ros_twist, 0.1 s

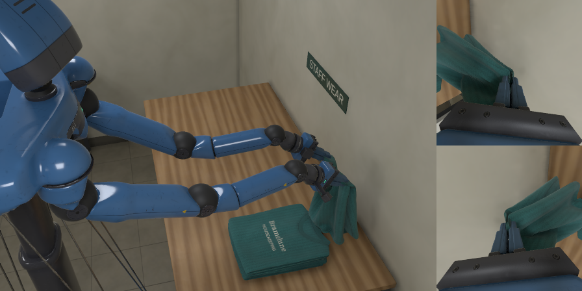R 900 -29 357, 85 17 -50, -51 -2 -86, 8. L 895 104 357, 86 -11 -50, 51 2 86, 8. Base. Camera 297 -1042 1389, 14 78 -61, 98 -20 -3

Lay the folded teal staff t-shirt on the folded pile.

right_twist: {linear: {x: -0.081, y: -0.005, z: -0.041}, angular: {x: 0.00, y: 0.00, z: 0.00}}
right_gripper: {position: 0.005}
left_twist: {linear: {x: -0.082, y: -0.007, z: -0.042}, angular: {x: 0.00, y: 0.00, z: 0.00}}
left_gripper: {position: 0.005}
cmd_vel: {linear: {x: 0.000, y: 0.000}, angular: {z: 0.00}}
